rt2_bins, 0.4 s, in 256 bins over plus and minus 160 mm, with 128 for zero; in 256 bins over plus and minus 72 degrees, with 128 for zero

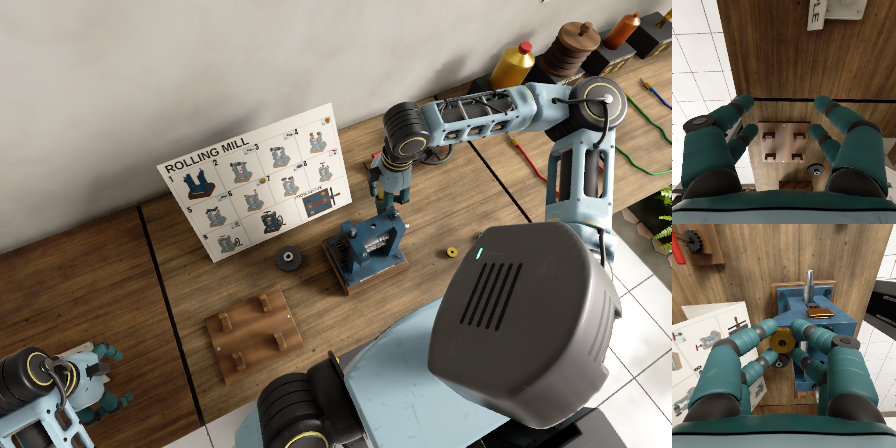R 383 -98 235, 0 0 -100, -100 5 0, 13, tips 19 -14 131, 19 15 131, -19 15 131, -19 -14 131. L 268 533 201, 0 0 -100, 100 1 0, 61, tips 19 39 131, 19 -39 131, -19 -39 131, -19 39 131. Base. Camera 104 183 915, 35 -21 -91, -44 -90 4

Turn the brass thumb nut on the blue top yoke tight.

0 128 128 129 129 128 195 255 128 132 126 128 123 126 128 122 126 128 134 126 128 128 128 128 128 128 114 128 128 128 128 128 128 128 128 128 128 128 128 128 128 128
